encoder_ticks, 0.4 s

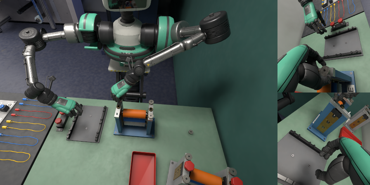R joints 93 78 -102 106 122 -65 -71, 392 -268 168, 0 -1 -100, 2 100 -1, 34, tips 15 22 124, 24 71 125, 6 71 125, -10 40 66, -21 39 60. L joints -47 146 52 131 89 -26 31, 329 -21 235, 0 0 -100, -42 91 0, 13, tips 16 -28 125, 15 -68 126, 6 -43 72, -10 -40 64, -21 -39 58. Torso joints 362. Base. Camera 775 98 849, -62 -3 -78, -6 100 1
3105,2931,892,3258,3436,1313,1241,34,15,22,124,24,71,125,6,71,125,-10,40,66,-21,39,60,1508,3712,2644,3535,3064,1750,2400,13,16,-28,125,15,-68,126,6,-43,72,-10,-40,64,-21,-39,58,362,0,0,2048

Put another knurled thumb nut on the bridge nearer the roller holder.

3104,2930,892,3257,3437,1314,1240,34,15,21,124,24,71,125,6,71,125,-10,41,66,-21,39,60,1412,3711,2766,3591,2785,1487,2904,0,15,-30,124,15,-64,125,7,-43,74,-11,-40,66,-21,-39,60,363,0,0,2048
